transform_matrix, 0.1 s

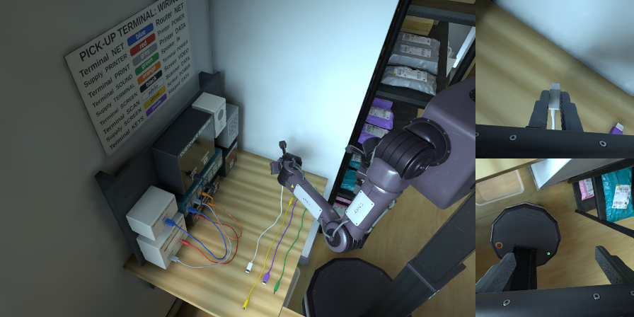R 263 -20 109, 2 -17 -99, 35 -92 16, 110. L 512 206 59, 50 -23 -83, -41 -91 0, 15. Base. Camera -182 835 1110, 59 -35 -73, -51 -86 0
right matrix: 0.935 0.354 0.021 0.263 0.352 -0.921 -0.166 -0.020 -0.040 0.163 -0.986 0.109; gripper: 0.110
left matrix: 0.761 -0.410 0.503 0.512 -0.340 -0.912 -0.229 0.206 0.553 0.003 -0.833 0.059; gripper: 0.015
base: 0.000 0.000 0.000

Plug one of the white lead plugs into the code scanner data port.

right matrix: 0.935 0.353 0.021 0.263 0.352 -0.921 -0.166 -0.020 -0.040 0.162 -0.986 0.110
left matrix: 0.801 -0.271 0.534 0.524 -0.228 -0.963 -0.146 0.224 0.554 -0.004 -0.833 0.063; gripper: 0.000
base: 0.000 0.000 -0.001
